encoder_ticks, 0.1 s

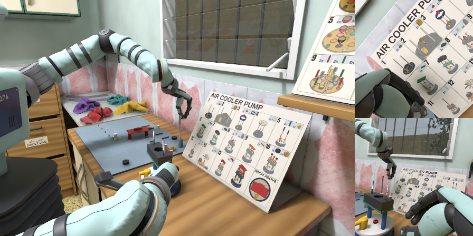R joints 54 40 -24 72 138 -79 -1, 568 -114 164, -30 69 -66, 65 65 39, 12, tips 13 27 105, 18 51 106, 4 52 105. L joints 120 59 -118 90 102 -78 117, 609 272 196, 0 0 -100, -78 -63 0, 4, tips 13 -29 104, 18 -43 105, 3 -48 106. Torso joints 248. Base. Camera 647 -561 464, -7 95 -32, 100 7 -1
2660,2503,1780,2863,3617,1152,2038,12,13,27,105,18,51,106,4,52,105,3414,2723,707,3069,3212,1164,3382,4,13,-29,104,18,-43,105,3,-48,106,248,0,0,2048

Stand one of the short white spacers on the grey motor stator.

2660,2504,1780,2865,3617,1153,2040,13,12,26,104,18,51,106,3,51,105,3428,2717,732,3120,3190,1194,3344,0,13,-42,100,17,-37,102,4,-41,102,247,0,0,2048
